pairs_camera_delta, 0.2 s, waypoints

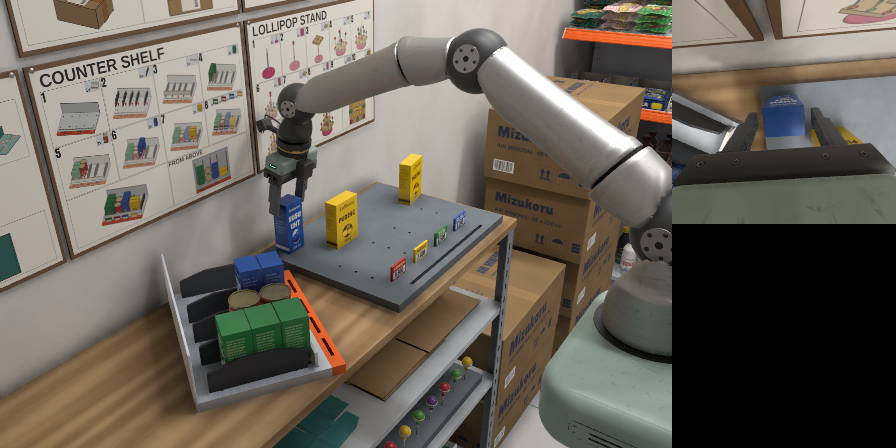R -102 -45 1332, -13 82 56, 60 -38 70, 70. Base. Camera 688, -3 -89 -45

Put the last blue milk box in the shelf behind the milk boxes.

position x=-1 y=+0 z=+0 grip=-27
